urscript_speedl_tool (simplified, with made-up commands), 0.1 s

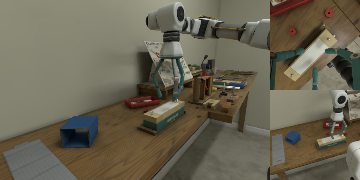R 135 158 565, 1 100 -1, 89 -1 -46, 65, tips 0 -40 200, 33 19 199, -33 19 199. Camera 256, -1 22 97, 100 3 0

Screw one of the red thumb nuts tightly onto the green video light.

speedl(in_tool([0.181, 0.009, -0.001, 0.02, 0.01, -1.06]), a=5)
rq_move(191)
set_thumb([0.000, 0.044, 0.000])
set_index([-0.023, -0.014, 0.000])
set_middle([0.024, -0.014, 0.000])
